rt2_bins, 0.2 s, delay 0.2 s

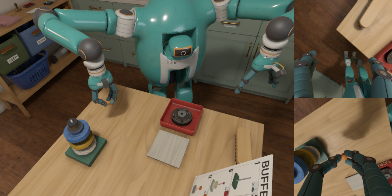R 346 -376 140, 0 0 -100, -47 88 0, 6, tips 0 -12 146, 12 10 146, -12 12 147. L 445 198 151, 0 0 -100, 0 -100 0, 126, tips 0 75 145, 12 -74 147, -12 -74 147. Base. Camera 919 -295 690, -70 10 -71, 21 97 -8

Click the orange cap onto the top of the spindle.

0 145 108 153 129 129 118 255 128 128 128 128 128 128 128 128 128 128 128 128 128 128 128 0 128 128 128 128 128 128 128 128 128 128 128 128
